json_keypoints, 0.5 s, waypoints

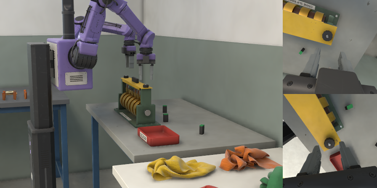R 407 -178 1076, 0 0 -100, 92 -39 0, 44. L 460 213 1096, 1 0 -100, -3 100 0, 44. Base. Camera -384 -2103 1356, 36 92 -17, 93 -37 0
{"right": {"points": [407.1, -177.7, 1195.7, 377.8, -165.5, 1075.6, 436.6, -190.4, 1075.8]}, "left": {"points": [459.0, 213.3, 1215.8, 458.6, 245.6, 1095.8, 460.7, 181.3, 1095.8]}, "base": [0.0, 0.0, 0.000]}

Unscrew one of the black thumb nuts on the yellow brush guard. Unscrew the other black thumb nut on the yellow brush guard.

{"right": {"points": [407.3, -177.6, 1195.6, 377.9, -165.5, 1075.6, 436.7, -190.3, 1075.6]}, "left": {"points": [435.4, 201.9, 1198.3, 462.3, 218.8, 1078.2, 408.2, 184.1, 1078.4]}}
